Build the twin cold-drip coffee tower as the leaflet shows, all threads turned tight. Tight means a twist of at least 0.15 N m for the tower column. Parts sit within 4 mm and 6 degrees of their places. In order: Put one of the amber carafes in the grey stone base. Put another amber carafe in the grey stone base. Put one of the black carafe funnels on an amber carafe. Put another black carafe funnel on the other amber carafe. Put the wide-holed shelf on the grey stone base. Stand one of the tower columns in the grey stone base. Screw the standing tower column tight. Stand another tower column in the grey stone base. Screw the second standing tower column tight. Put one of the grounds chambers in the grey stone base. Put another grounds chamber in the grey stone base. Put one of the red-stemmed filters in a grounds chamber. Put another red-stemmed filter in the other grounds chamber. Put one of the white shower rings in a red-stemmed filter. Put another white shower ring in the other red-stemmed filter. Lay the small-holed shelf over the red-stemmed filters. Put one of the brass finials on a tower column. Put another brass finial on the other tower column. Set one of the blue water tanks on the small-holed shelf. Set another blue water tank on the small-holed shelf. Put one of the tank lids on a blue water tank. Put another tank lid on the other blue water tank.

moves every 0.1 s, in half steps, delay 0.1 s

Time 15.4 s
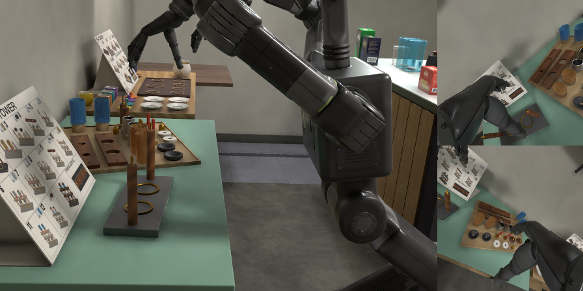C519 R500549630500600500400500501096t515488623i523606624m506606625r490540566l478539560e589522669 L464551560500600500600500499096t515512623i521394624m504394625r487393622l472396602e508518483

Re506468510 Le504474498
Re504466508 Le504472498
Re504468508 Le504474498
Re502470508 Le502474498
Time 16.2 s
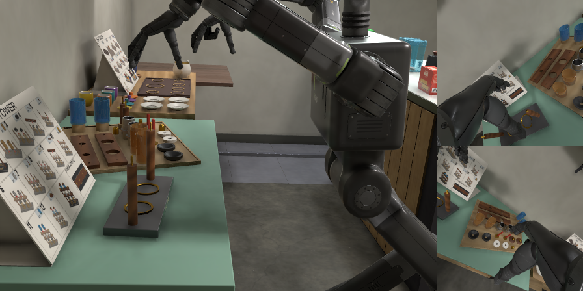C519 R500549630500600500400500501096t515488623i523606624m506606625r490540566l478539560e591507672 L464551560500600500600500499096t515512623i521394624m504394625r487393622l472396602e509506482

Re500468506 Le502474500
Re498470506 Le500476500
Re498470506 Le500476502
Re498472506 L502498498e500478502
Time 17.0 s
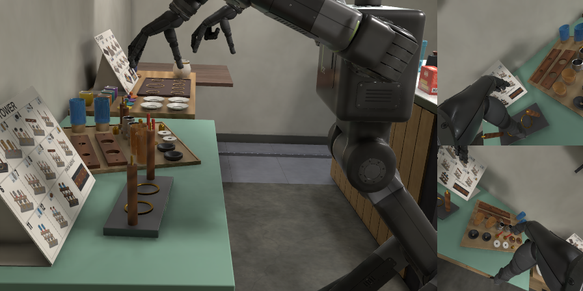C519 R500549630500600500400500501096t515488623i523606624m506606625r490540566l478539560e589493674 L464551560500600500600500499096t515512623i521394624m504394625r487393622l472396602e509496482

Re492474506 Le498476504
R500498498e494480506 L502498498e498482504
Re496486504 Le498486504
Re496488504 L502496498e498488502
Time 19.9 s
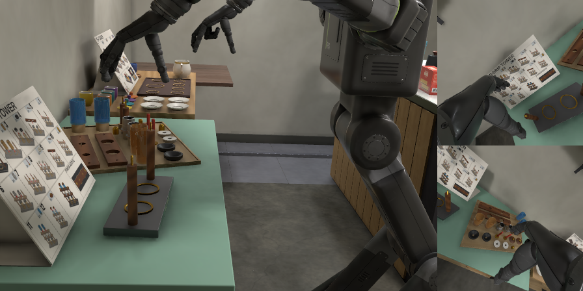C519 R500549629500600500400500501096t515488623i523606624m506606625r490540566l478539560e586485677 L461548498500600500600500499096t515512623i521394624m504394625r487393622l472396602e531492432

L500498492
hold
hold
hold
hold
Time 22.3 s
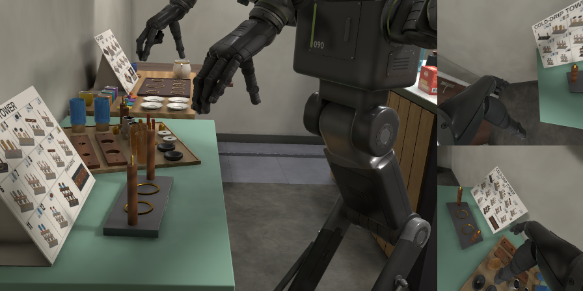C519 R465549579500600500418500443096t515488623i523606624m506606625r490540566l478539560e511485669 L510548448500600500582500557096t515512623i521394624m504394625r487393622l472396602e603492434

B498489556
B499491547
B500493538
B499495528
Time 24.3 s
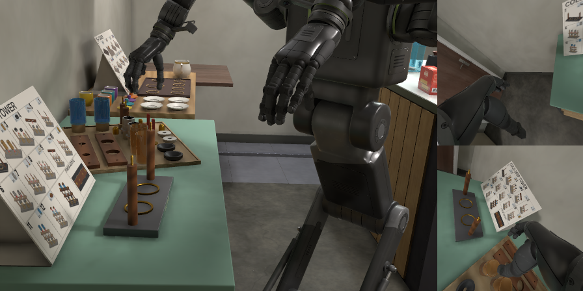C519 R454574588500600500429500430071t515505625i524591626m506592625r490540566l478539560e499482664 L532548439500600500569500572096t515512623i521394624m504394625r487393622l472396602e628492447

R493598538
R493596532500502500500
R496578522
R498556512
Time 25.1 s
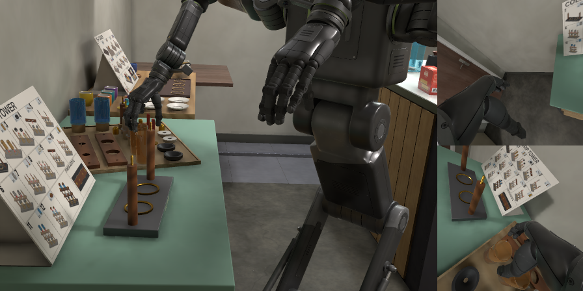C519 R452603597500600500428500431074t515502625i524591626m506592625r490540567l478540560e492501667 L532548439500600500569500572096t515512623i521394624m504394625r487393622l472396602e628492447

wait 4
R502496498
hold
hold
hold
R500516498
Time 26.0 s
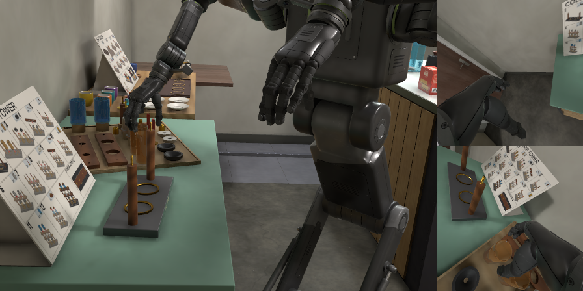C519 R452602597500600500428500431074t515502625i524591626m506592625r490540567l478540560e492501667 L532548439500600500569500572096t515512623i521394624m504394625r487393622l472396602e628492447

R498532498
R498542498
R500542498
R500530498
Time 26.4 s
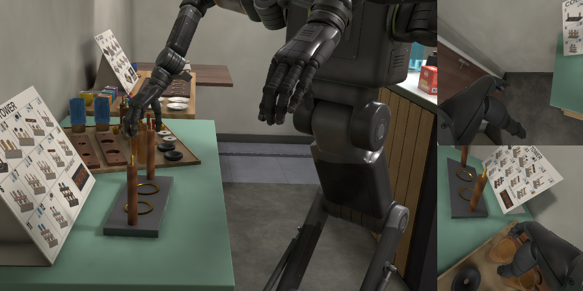C519 R451609597500600500428500431074t515502625i524591626m506592625r490540567l478540560e490506666 L532548439500600500569500572096t515512623i521394624m504394625r487393622l472396602e628492447

R502516500
R504506500
hold
hold
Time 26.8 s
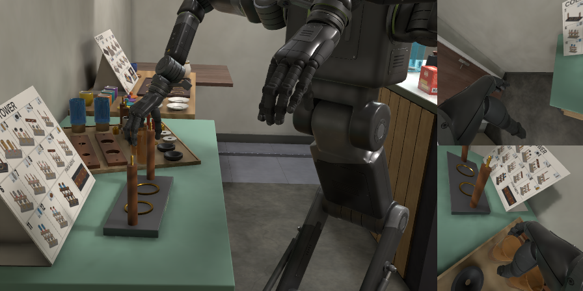C519 R451613597500600500428500431074t515502625i524591626m506592625r490540567l478540560e488509665 L532548439500600500569500572096t515512623i521394624m504394625r487393622l472396602e628492447

hold
Rt500504500i500496500m500495500
hold
Rt500504500i500496500m500495500
Rt500504500i500496500m500495500
Ri500496500m500495500
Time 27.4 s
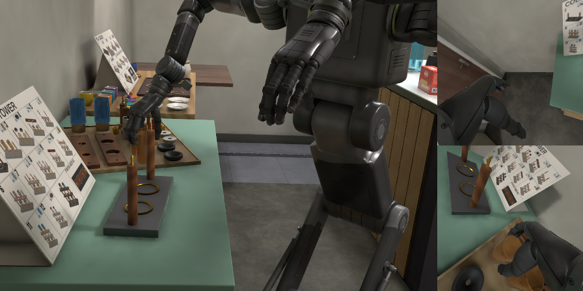C519 R451613597500600500428500431066t515506625i524587626m506587625r490540567l478540560e488509665 L532548439500600500569500572096t515512623i521394624m504394625r487393622l472396602e628492447

Rt500504500i500496500m500495500
Rt500504500i500496500m500495500
Rt500504500i500495500m500495500
Rt500504500i500495500m501500500
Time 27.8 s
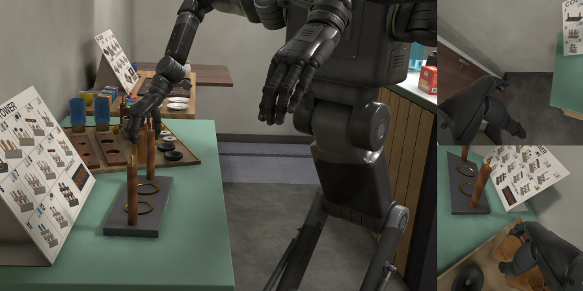C519 R451613597500600500428500431055t515511625i524581626m506581625r490540567l478540560e488509665 L532548439500600500569500572096t515512623i521394624m504394625r487393622l472396602e628492447

Rt500504500i500495500m500501500
Rt500503500i500498500m500497500r500500499
Rt501511499i499494499m500493499r500500497l501500498
Rt501519497i499490498m500489497
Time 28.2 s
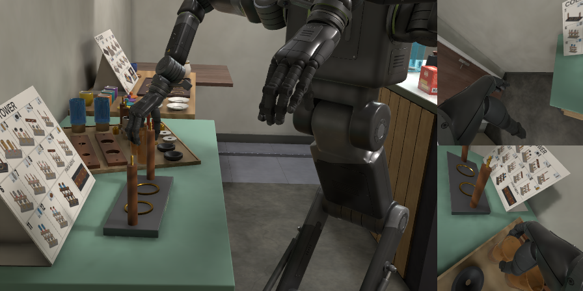C519 R451613597500600500428500431052t515512625i524579626m506579626r490540566l478540560e488509665 L532548439500600500569500572096t515512623i521394624m504394625r487393622l472396602e628492447

Rt501522496i499489498r500500497l501500497
R500488496t501523496i499488498m500489497r500500497
R498474492r500500497l500500498
R490460480500502502500r500500497l500500498
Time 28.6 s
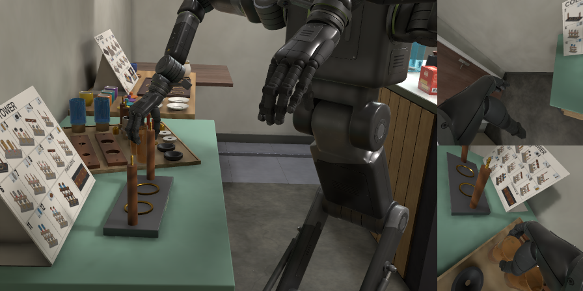C519 R451612596500600500428500431049t515514624i524578625m506578625r490540562l479540556e488509665 L532548439500600500569500572096t515512623i521394624m504394625r487393622l472396602e628492447

R483454464500504500500r500500497l500500498
R475446446500504500500
R467440431500504500500t502523496r500501497l500501498
R464438417500504500500
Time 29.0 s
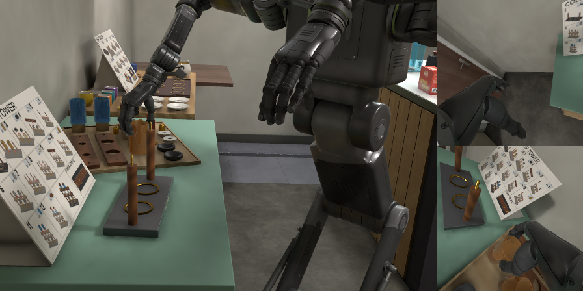C519 R446602588500600500426500433049t515514624i524578625m506578625r490540559l479540554e488507664 L532548439500600500569500573096t515512623i521394624m504394625r487393622l472396602e628492447

R470446407500506500500
R480460400500506500500r499501499l500501498
R490472394500506502500
R498484392500506502500
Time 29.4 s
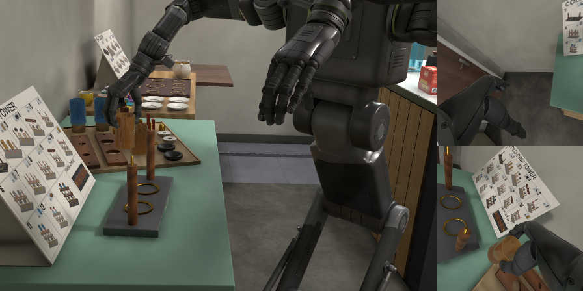C519 R441592568500600500423500436049t515514624i524578625m506578625r490541557l478541552e480515657 L532548439500600500569500573096t515512623i521394624m504394625r487393622l472396602e628492447

R504494390r500502499
R512502390500504500500
R518506392500506500500e462554401
R524510396500506502500
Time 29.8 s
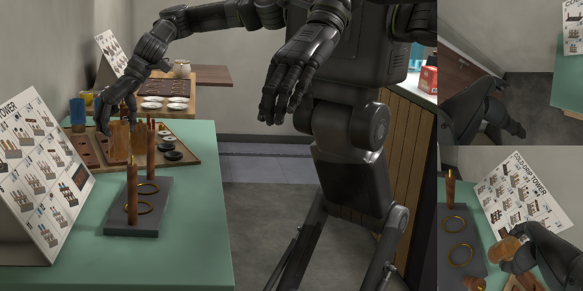C519 R442592544501600500421501439049t515514624i524578625m506578625r490543556l478542551e470530640 L532548439500600500569500572096t515512623i521394624m504394625r487393622l472396602e628492447

R532514397500506502500
R544520403500506502500
R552522409498506502500
R556524419
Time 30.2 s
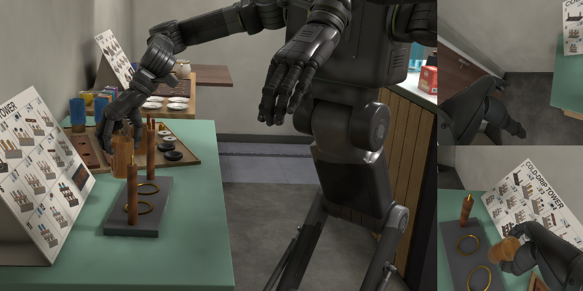C519 R449596522500600500418500443049t515514624i524578625m506578625r490543556l478542551e466541618 L532548439500600500569500572096t515512623i521394624m504394625r487393622l472396602e628492447

R555526433500504500500
R543528451e509524442
R527532471
R514526486
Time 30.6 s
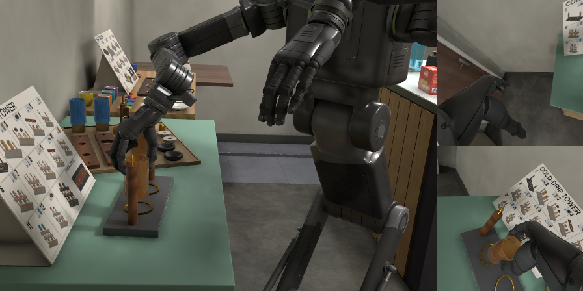C519 R459603509500600500417500445049t515514624i524578625m506578625r490543556l478542551e468549602 L532548439500600500569500572096t515512623i521394624m504394625r487393622l472396602e628492447

R508520496
R502510502
hold
hold
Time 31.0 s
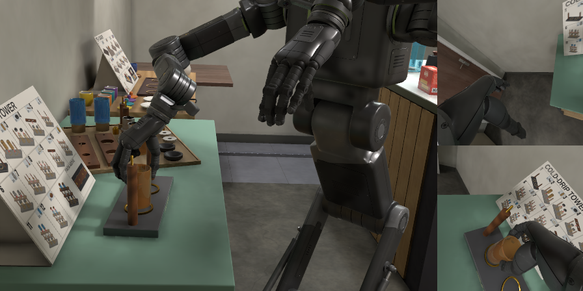C519 R461607507500600500417500445049t515514624i524578625m506578625r490543556l478542551e469551600 L532548439500600500569500572096t515512623i521394624m504394625r487393622l472396602e628492447

hold
hold
hold
R500496502
hold
hold
R502496502
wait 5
R500506502
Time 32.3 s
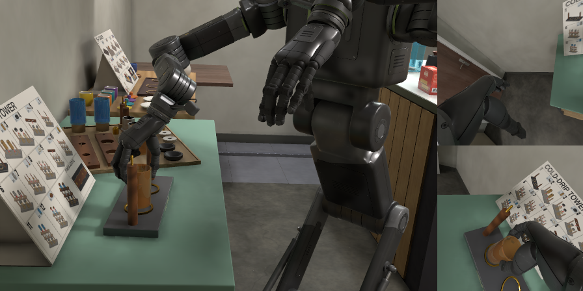C519 R460607507500600500417500445049t515514624i524578625m506578625r490543556l478542551e469551600 L532548439500600500569500572096t515512623i521394624m504394625r487393622l472396602e628492447

R498514504500502498500
R498516502
R500510502
R502504502
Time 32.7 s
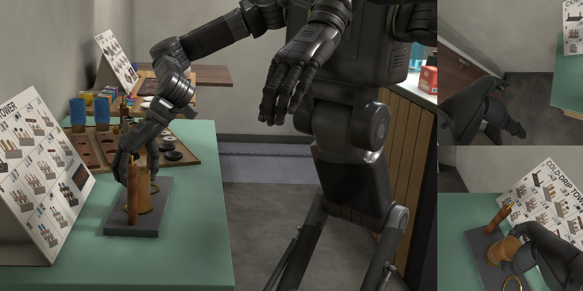C519 R460610508501600500416501445049t515514624i524578625m506578625r490543556l478542551e469552600 L532548439500600500569500572096t515512623i521394624m504394625r487393622l472396602e628492447

hold
Rt503523496m499489498
hold
Rt502517498i499491499m500492499
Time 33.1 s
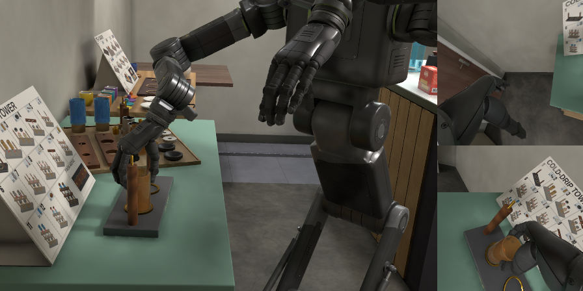C519 R460610508501600500416501445049t515514624i524578625m506578625r490543556l478542551e469552600 L532548439500600500569500572096t515512623i521394624m504394625r487393622l472396602e628492447

Rt500506500i500497500m501497500
Rt499500500i500501500m501501500
R502502502t500499500i500501500m500501500
Rt500499500i500502500m500502500
Rt500498500i500502500m500502500
R502496500t500495500i500506500m500506500r500499501l500499501
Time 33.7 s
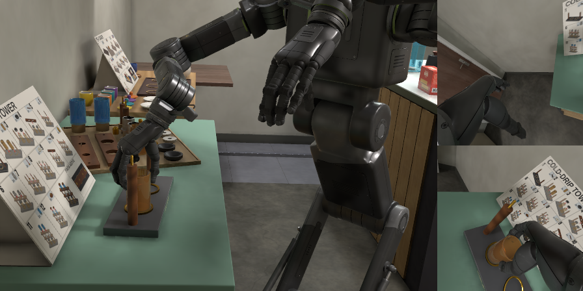C519 R460611508501600500416501445053t515512625i524580625m506580625r490543556l478542551e469553600 L532548439500600500569500572096t515512623i521394624m504394625r487393622l472396602e628492447

R500480500t500490500i500511500m500511500r500499502l501498503
R500462502t500492500r500498506l501498505
R492452512r500499504
R484450524r500497504
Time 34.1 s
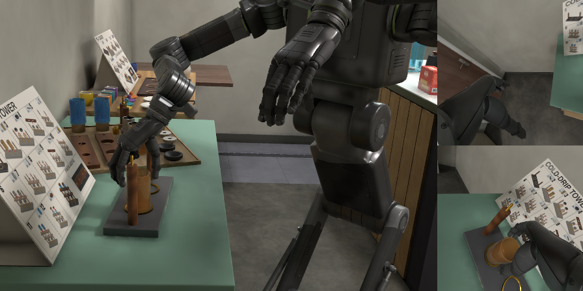C519 R460607508501600500416501445072t515503625i524590626m506590626r490542559l479540554e469551600 L532548439500600500569500572096t515512623i521394624m504394625r487393622l472396602e628492447

R469454543r500499505l500500502
R457464559e487462560
R449468575l500500502e489456576
R446470585l500500502
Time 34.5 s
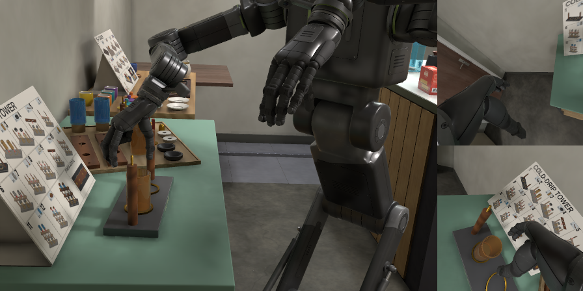C519 R454598516501600500416501445074t515502625i524591625m506591625r490540565l479539557e466545609 L532548439500600500569500572096t515512623i521394624m504394625r487393622l472396602e628492447

R452474591
R458478597
R466486601
R472490603500500502500
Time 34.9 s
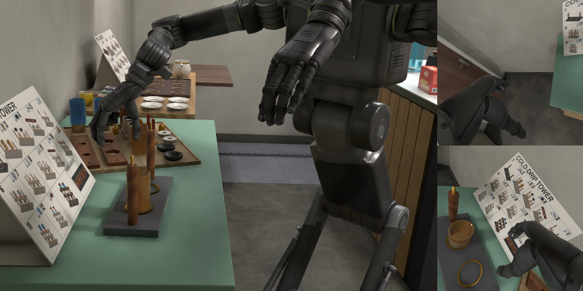C519 R443593535501600500416501445074t515502625i524591625m506591625r490540566l478539559e467536628 L532548439500600500569500572096t515512623i521394624m504394625r487393622l472396602e628492447

R478494604
R484498606
R486500606
R488502608
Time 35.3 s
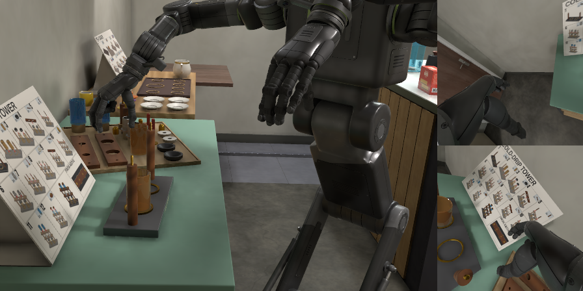C519 R437592558500600500416500445074t515502625i524591625m506591625r490540566l478539559e474525647 L532548439500600500569500572096t515512623i521394624m504394625r487393622l472396602e628492447

R494502608
R498504608
R506506606
R514508606e551440539
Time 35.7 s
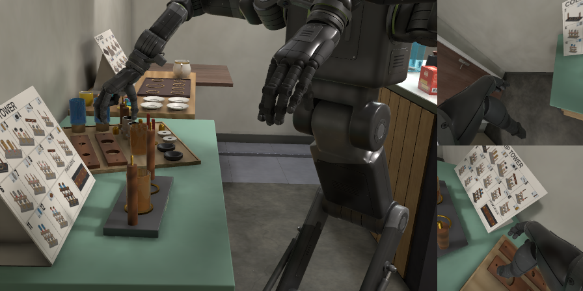C519 R435593581500600500416500445074t515502625i524591625m506591625r490540566l478539559e484510660 L532548439500600500569500572096t515512623i521394624m504394625r487393622l472396602e628492447

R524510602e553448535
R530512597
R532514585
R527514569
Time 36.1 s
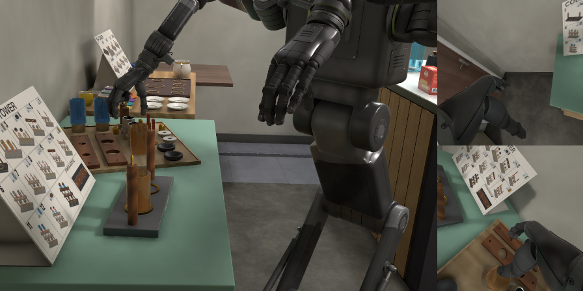C519 R439595604500600500416500445074t515502625i524591625m506591625r490540566l478539559e495498668 L532548439500600500569500572096t515512623i521394624m504394625r487393622l472396602e628493447

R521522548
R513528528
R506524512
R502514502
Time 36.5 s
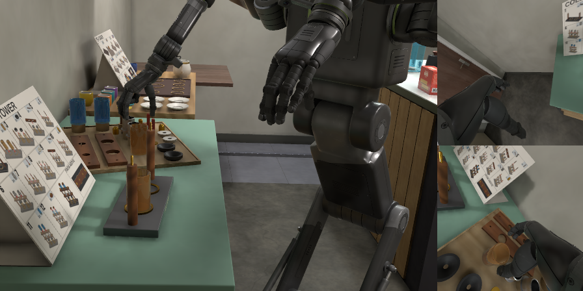C519 R444600615500600500416500445074t515502625i524591625m506591625r490540566l478539559e500497671 L532548439500600500569500572096t515512623i521394624m504394625r487393622l472396602e628493447

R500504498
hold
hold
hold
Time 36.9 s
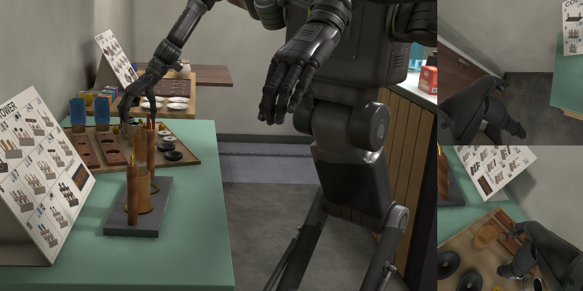C519 R444602616500600500416500445074t515502625i524591625m506591625r490540566l478539559e500499671 L532548439500600500569500572096t515512623i521394624m504394625r487393622l472396602e628493447

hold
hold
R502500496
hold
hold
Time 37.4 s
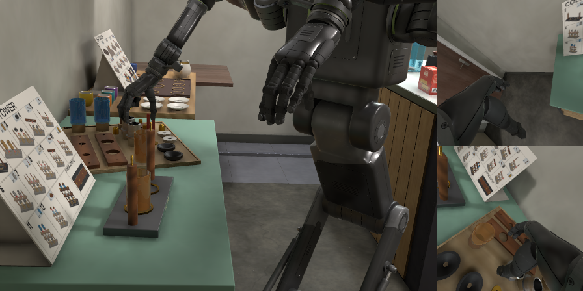C519 R444603616500600500416500445074t515502625i524591625m506591625r490540566l478539559e500499671 L532548439500600500569500572096t515512623i521394624m504394625r487393622l472396602e628493447

R500496498
hold
R504492492500496500500
R508480482500490500500
R513470466500484500500
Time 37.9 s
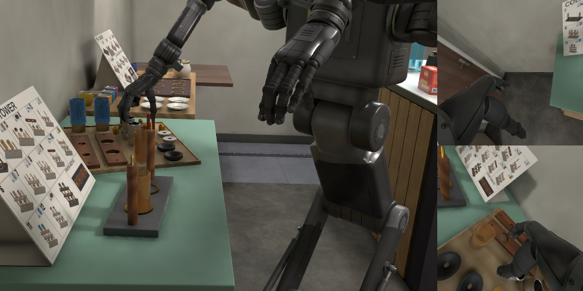C519 R444602614500600500418500443074t515502625i524591625m506591625r490540566l478539559e500499671 L532548439500600500569500572096t515512623i521394624m504394625r487393622l472396602e628493447

R519466448500476500500
R521476440500474500500
R521494444500476500500
R515512458500482500500
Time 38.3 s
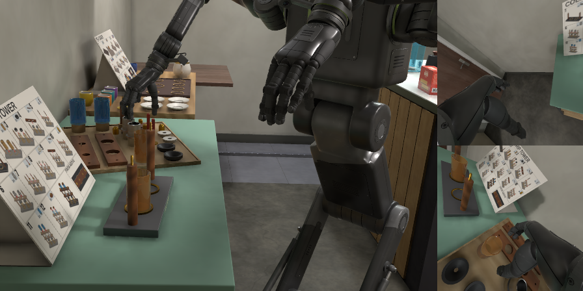C519 R448596604500600500428500430074t515502625i524591625m506591625r490540566l478539559e497493668 L532548439500600500569500573096t515512623i521394624m504394625r487393622l472396602e628493447

R510526474500490500500
R504526488500496500500
R502520494
R502510498
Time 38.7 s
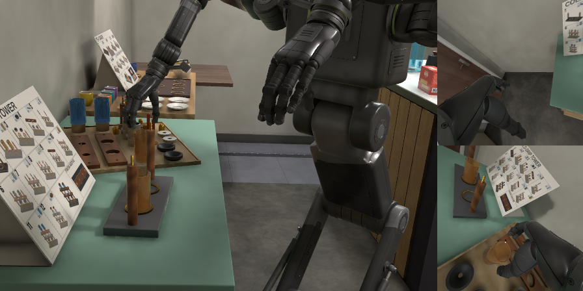C519 R450601599500600500433500426074t515502625i524591625m506591625r490540566l478539559e493498666 L532548439500600500569500572096t515512623i521394624m504394625r487393622l472396602e628493447

hold
hold
R502514498
R500532500
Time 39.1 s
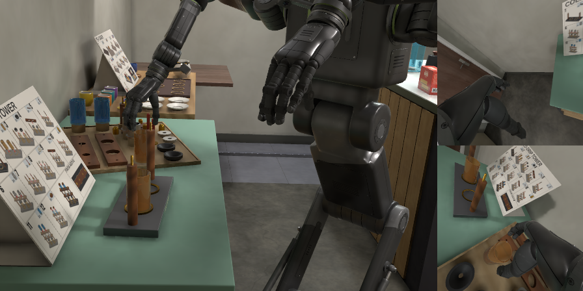C519 R450603599500600500433500426074t515502625i524591625m506591625r490540566l478539559e492500666 L532548439500600500569500572096t515512623i521394624m504394625r487393622l472396602e628493447

R500542500
R500542500
R502530498
R502518498
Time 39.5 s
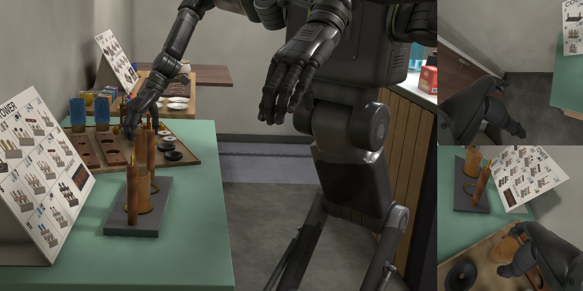C519 R450612599500600500433500426074t515502625i524591625m506591625r490540566l478539559e490506666 L532548439500600500569500572096t515512623i521394624m504394625r487393622l472396602e628493447

hold
hold
hold
Rt500504500i500495500m500495500
hold
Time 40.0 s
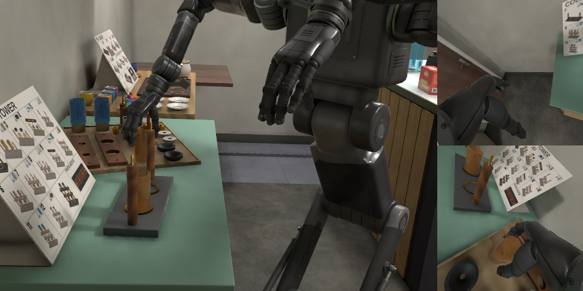C519 R450613599500600500433500426074t515502625i524591625m506591625r490540566l478539559e489508665 L532548439500600500569500572096t515512623i521394624m504394625r487393622l472396602e628493447

Ri500495500m500495500
Rt500503500i500495500m500495500
Rt500504500i500495500m500495500
Ri500495500m500495500
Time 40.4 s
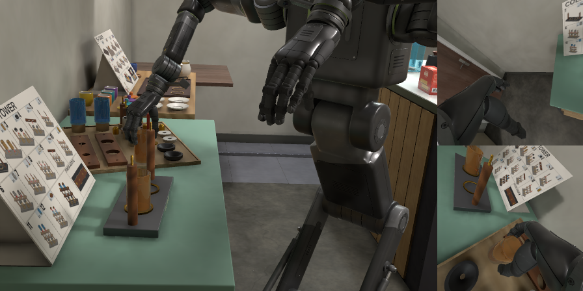C519 R450613599500600500433500426063t515506625i524584625m506584626r490540566l478539559e489508665 L532548439500600500569500572096t515512623i521394624m504394625r487393622l472396602e628493447

Rt500504500i500495500m500495500
Rt500504500i500495500m500495500
Rt500504500i500495500m500495500
Rt500504500i500495500m500498500
Rt500505500i499498500m500498499
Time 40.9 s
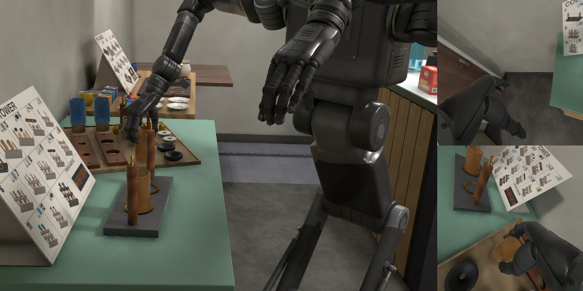C519 R450613599500600500433500426052t515511625i524578626m506578626r490540566l478539559e489508665 L532548439500600500569500572096t515512623i521394624m504394625r487393622l472396602e628493447

Rt500513498i499495499m500494498r500501498l501500498
Rt501521497i499491498m500490497r500500497
Rt501522496i499490498r500500497l501501497
R500488498t502523496i499487498m500488497r500500497
R496472498r500500497l500500498
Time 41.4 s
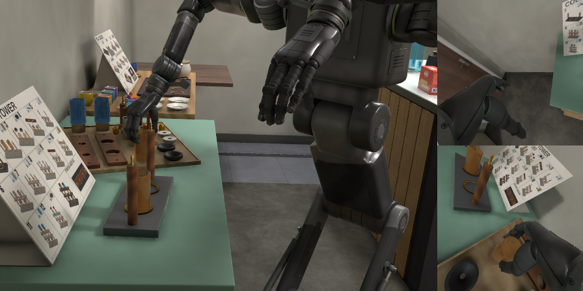C519 R450613599500600500433500426049t515513624i524577625m506577625r490540563l479540557e489508665 L532548439500600500569500572096t515512623i521394624m504394625r487393622l472396602e628493447

R484454496500502500500r500500497l500500498
R470440495500504500500r500500497l500500498
R460432485500508500500
R456428475500510500500r500501497l500501498
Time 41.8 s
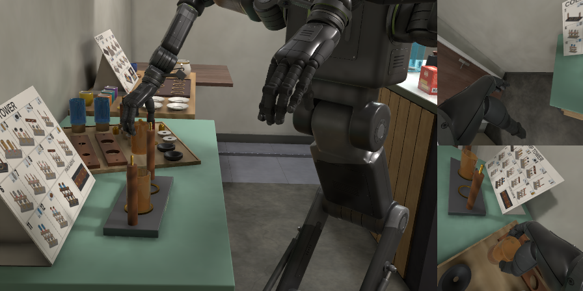C519 R446605599500600500432500427049t515513624i524577625m507577625r490540560l479540554e490502665 L532548439500600500569500572096t515512623i521394624m504394625r487393622l472396602e628493447

R461436457500510500500
R475454432500510500500
R492474416500510500500r499501499l500501499
R502488410500512502500
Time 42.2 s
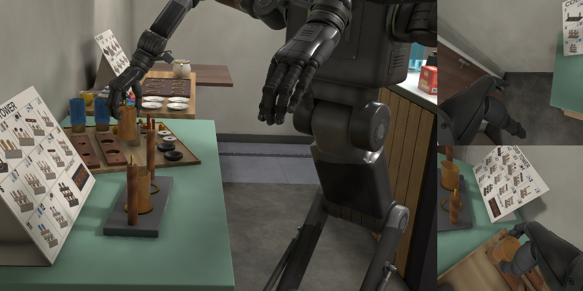C519 R438593590501600500427501432049t515513624i524577625m507577625r490541557l478541552e487500662 L532548439500600500569500573096t515512623i521394624m504394625r487393622l472396602e628493447

R510498406500510502500
R516504402498510502500r500501499l500500499
R518508400498510502500
R518510400500510500500e461590435
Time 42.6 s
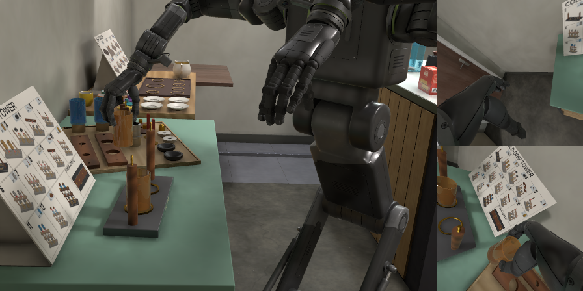C519 R439593570500600500422500438049t515513624i524577625m507577625r490542556l478542551e480516656 L532548439500600500569500572096t515512623i521394624m504394625r487393622l472396602e628493447

R518508406500508500500e465576429
R518506418500508502500
R521508428500508502500
R525508430500508500500
